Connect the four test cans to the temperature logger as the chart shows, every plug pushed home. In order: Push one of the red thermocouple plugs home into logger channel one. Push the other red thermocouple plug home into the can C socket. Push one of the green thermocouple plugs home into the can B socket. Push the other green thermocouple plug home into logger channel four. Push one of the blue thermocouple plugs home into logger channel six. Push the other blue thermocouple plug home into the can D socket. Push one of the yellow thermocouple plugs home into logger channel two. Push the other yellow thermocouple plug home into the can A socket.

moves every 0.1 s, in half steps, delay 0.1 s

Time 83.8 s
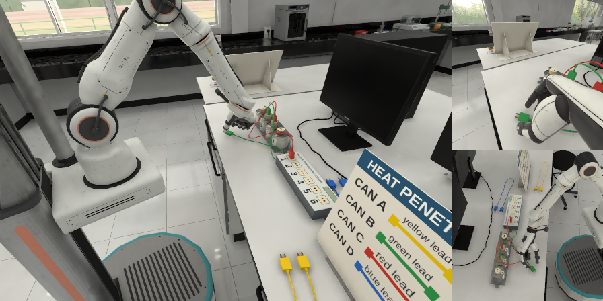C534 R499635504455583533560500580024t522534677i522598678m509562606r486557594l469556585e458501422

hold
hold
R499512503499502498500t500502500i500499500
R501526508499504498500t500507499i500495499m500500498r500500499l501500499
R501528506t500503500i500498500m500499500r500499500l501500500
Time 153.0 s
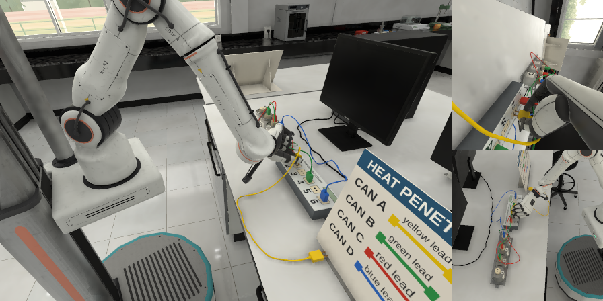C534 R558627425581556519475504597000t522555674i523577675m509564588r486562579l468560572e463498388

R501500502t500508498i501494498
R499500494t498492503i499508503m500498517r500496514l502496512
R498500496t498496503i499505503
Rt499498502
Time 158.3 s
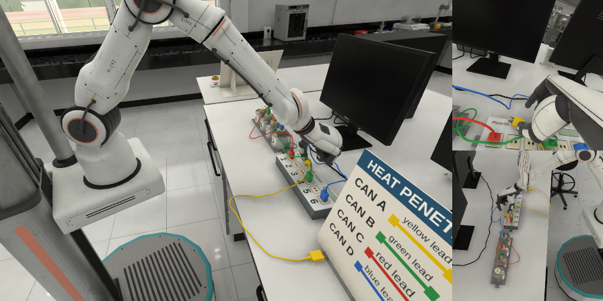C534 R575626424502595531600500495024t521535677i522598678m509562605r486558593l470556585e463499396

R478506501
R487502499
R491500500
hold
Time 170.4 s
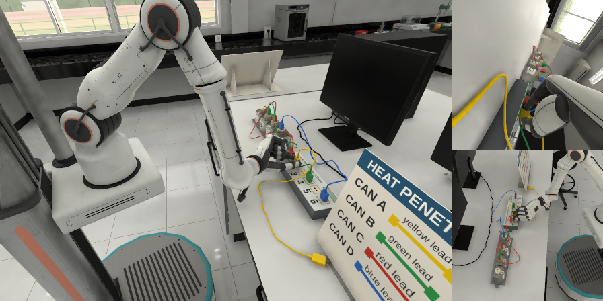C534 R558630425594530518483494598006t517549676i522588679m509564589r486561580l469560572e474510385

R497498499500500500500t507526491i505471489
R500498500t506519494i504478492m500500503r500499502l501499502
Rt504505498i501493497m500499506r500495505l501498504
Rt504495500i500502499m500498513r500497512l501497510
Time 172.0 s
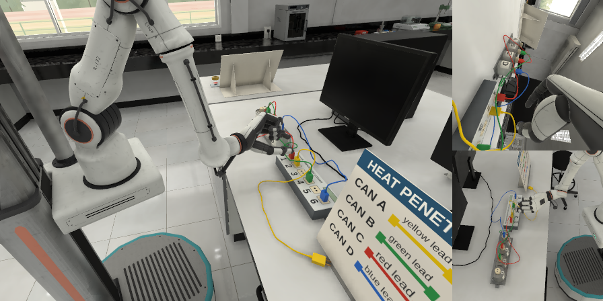C534 R551605423594535503510467594024t522535677i522599678m509561605r486557594l470556584e454492390

R539440498550542504500
R535448491550542504500
R530456483553542505500
R521466469550542504500
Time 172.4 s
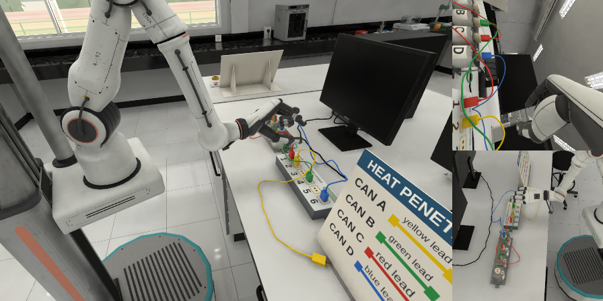C534 R559595420590543489539436567024t522535677i522599678m509561605r486557594l470556584e450490397

R514476457550544504500
R507486447553546505500
R501494438551546506500
R496504432548548505500
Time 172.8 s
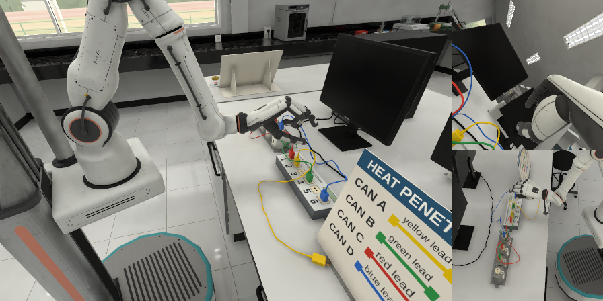C534 R560592408582554480557421522024t522535677i522599678m509561605r486557594l470556584e446488401

R490512428548550505500
R487516425545550504500
R485520421545552502500
R486526423544552500500
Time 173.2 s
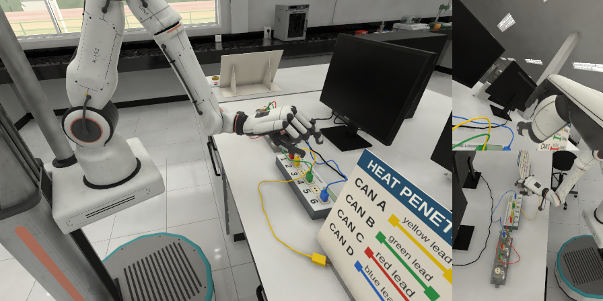C534 R557596391572565474558424471024t522535677i522599678m509561605r486557594l470556584e445488402

R485528426543554499500
R485530430541556499500
R486532432539556498500
R487534436538556497500
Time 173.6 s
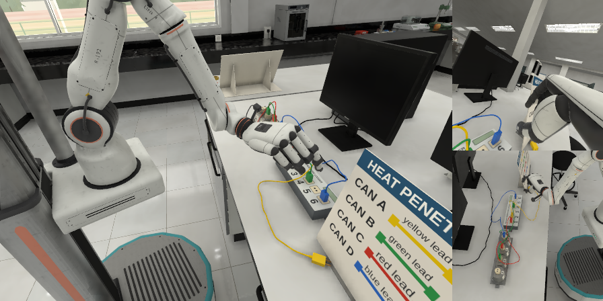C534 R554603375562573470537440429024t522535677i522599678m509561605r486557594l470556584e447489403

R488536438539558494500
R489534439540558491500
R488536442538558492500
R490536448537556490500
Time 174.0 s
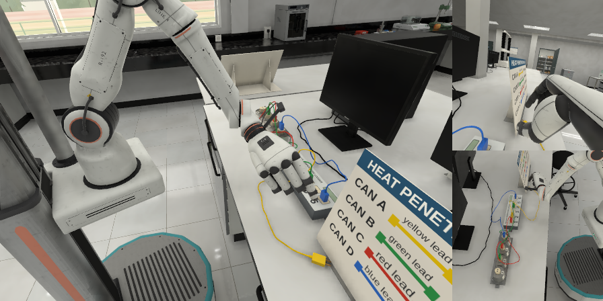C534 R550611362554578469497465406024t522535677i522599678m509561605r486557594l470556584e453492401

R490534452535554491500
R491532458531548491500
R494528466527542492500
R494526472521534493500
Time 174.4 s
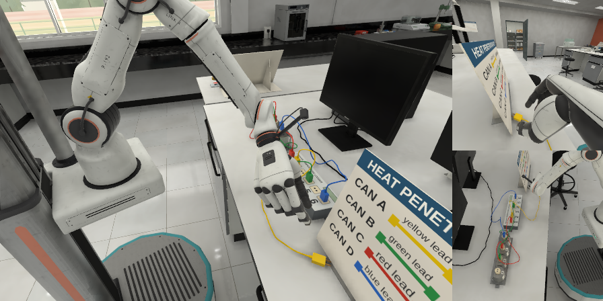C534 R548618353550581470465487407024t522535677i522599678m509561605r486557594l470556584e457494399

R495522478517524495500
R495518485512516497500
R496514491506510499500
hold
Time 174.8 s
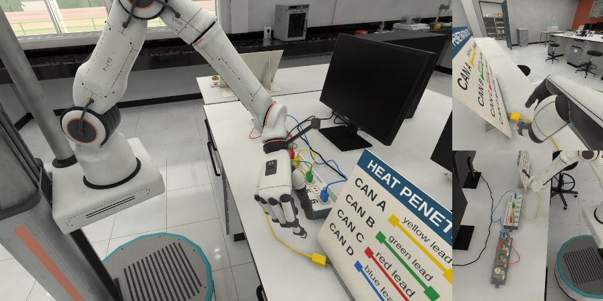C534 R547624349548583471448500414024t522535677i522599678m509561605r486557594l470556584e461497395

hold
R498498501500500500500
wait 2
R504512485501496502500
R512526468503490503500
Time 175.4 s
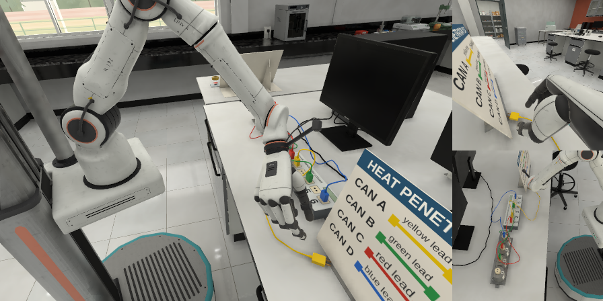C534 R548624349547583471448500414024t522534677i522599678m509561605r486557594l470556584e462498395

R514532463504488505500
R513528466502490505500
R514526468502490504500
R514526468503490503500t500505500i500497500
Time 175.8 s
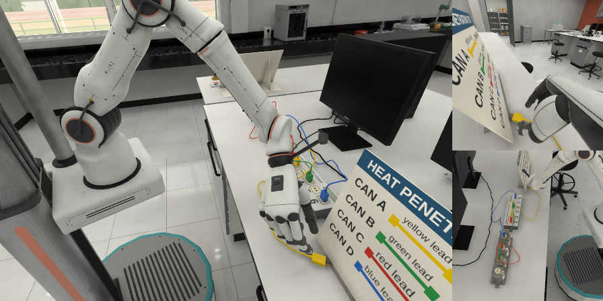C534 R551631342546586476454500411024t522534677i522599678m509561605r486557594l470556584e465500391

R509526481503494501500i500495500
R507526495
R505524502t500505499i500496499m500500499r500500499
R503520501t500501500i500498500m499500500r500499500
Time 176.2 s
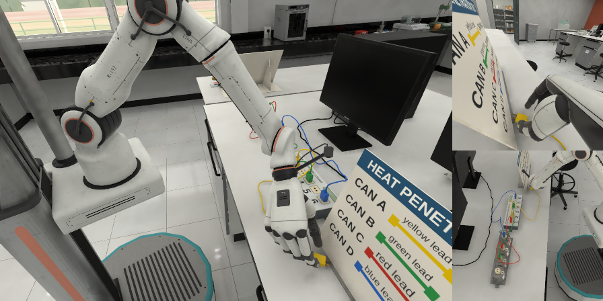C534 R554638338546587480459501409017t522539677i522594678m509561605r486557594l470556584e470505388

R500516500r500500501
R498516501r500500501
R498514501
R496512502
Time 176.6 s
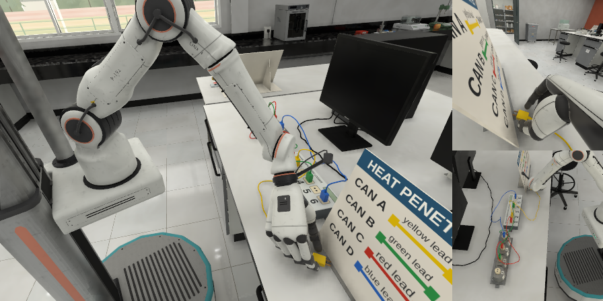C534 R554642338546586480458501409016t522540677i522593678m508561605r486557594l470556584e472507388

R496516502t499499500i499500500
R498520501t499503500i499497500
R498520501501500502500t499505500i500495500
hold
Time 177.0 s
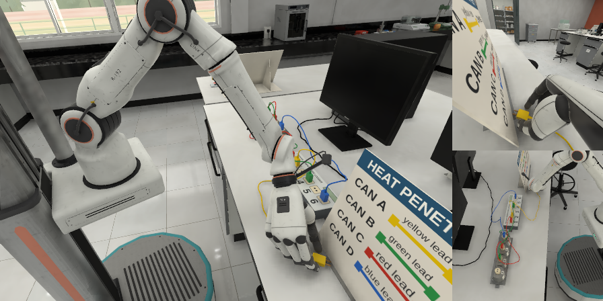C534 R554642338547586479459500409015t523541677i522593678m508561605r486557594l470556584e472507388

Rt498506500i499494500
Rt498506499i500493499
Rt498506499i500492499
Rt498506499i500492499
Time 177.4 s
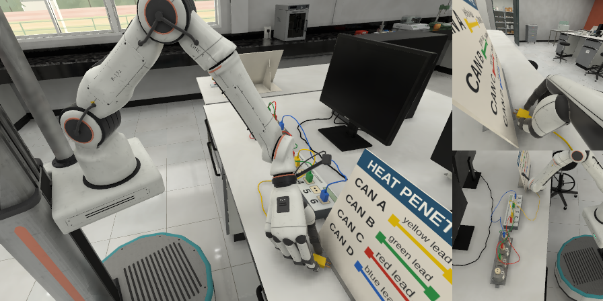C534 R554642338546586478459499409009t524546677i522591679m508561605r486557594l470556584e472507388

R499520503t498503499i500495499r500500499
Rt499509497i501489496m500500497r500501497l500500498
Rt499515495i502483494m501500495r500500496l500500496
Rt499517495i502481494r500500496l501500496
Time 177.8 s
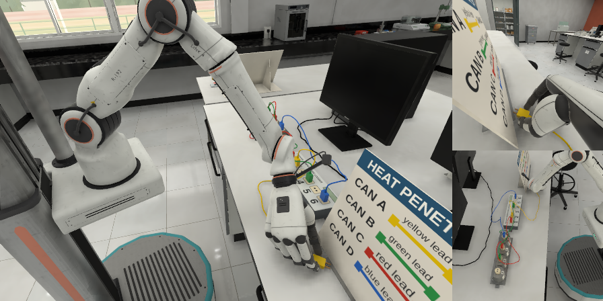C534 R554642338546586478459499409007t524547676i523589678m508562604r486557592l470556583e472507388

R498512501m500500495r500500496l501501496
R498506501m500500495r500500496l501501496
R496500502r500501496
R496492502m500500496r500501496l500501497
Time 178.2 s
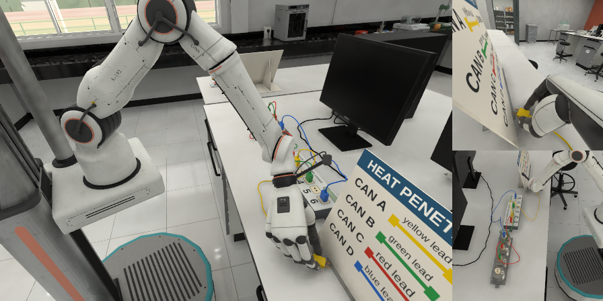C534 R554642338546586479459500409006t523548676i522588678m509562597r486557587l470557578e472507388

R491482500m500500496r500501496l500501497
R488474497t501512497i501488497m500500496r499501496l500501497
R485468496t502508498i501493498m500500496r499501496l500501497
R483468496m500501497r499501497
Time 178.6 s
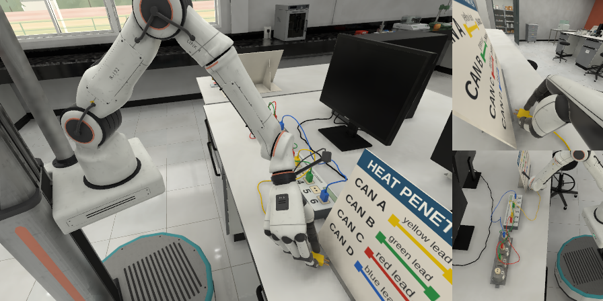C534 R552638338546586480459500409007t521547677i522588678m509562592r486558582l470558574e468503388

R486476497r500502498l500501498
R490484498m500502498
Rr500502499
hold
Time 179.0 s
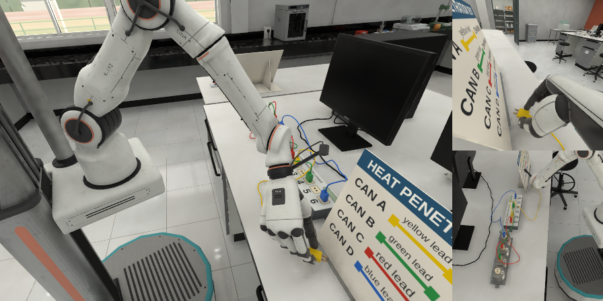C534 R550634337546586480459501409008t522547677i522588678m509563590r486560580l469559572e465501388

hold
hold
R492486506499494503500
R483474516498488505500t501507498
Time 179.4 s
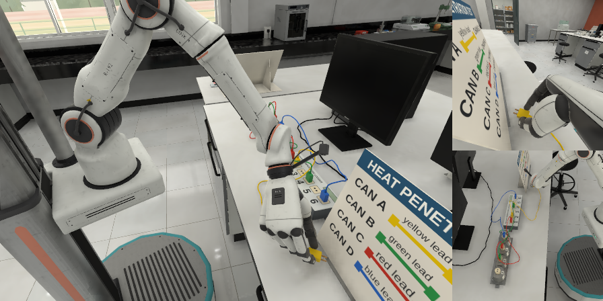C534 R549633337545587480460500408008t522547677i522588678m509564589r486561579l469559572e464500388

R478470534495476509500t501508498m500500501l500500501
R475474552493462514500t502509498i501491498
R476478569492450517500t502511497i501490498
R477482582490444517500t502512496i501489497l501500500
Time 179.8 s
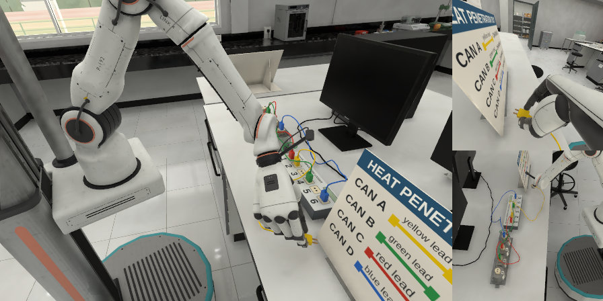C534 R545627349541590488487492401008t523547677i522588678m510564589r486561579l468559572e455492392

R477486587490442517500t501513496i501487496
R478488590490442517500t501514496i502485496
R477492593490442517500i502486496
R478494595490442517500
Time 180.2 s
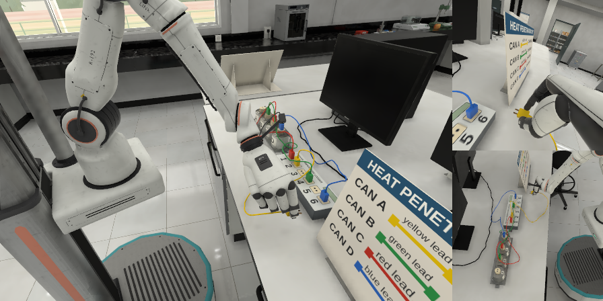C534 R540625369531595495532485406007t523547676i522588678m510564589r486561579l469559572e444487396

R480492594491442515500
R481492596490440513500
R480492598492440512500
R478492599492442512500
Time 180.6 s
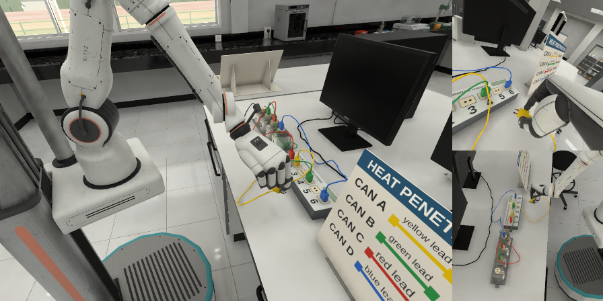C534 R535624391522598498570483431007t523548676i522588678m510564589r486561579l469559572e436484399

R477490602491444510500
R478490604491444508500
R477490602492444508500
R478488604492444506500
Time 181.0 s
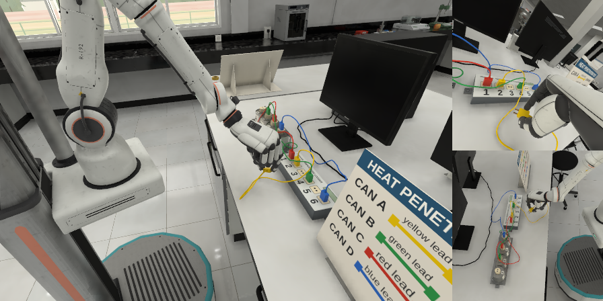C534 R530622413515599496593484468007t523548676i522588678m510564589r486561579l469559572e429482400

R478486605491444504500
R477486608490444502500
R478486605489446500500
R480484605488446499500
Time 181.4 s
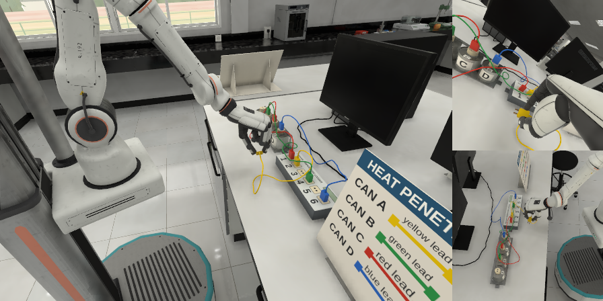C534 R525620436516598491598485511007t523548676i522588678m510564589r486561579l469559572e425481402

R481482606486444497500
R484484608484446494500
R484482609484446489500
R485482605483446486500
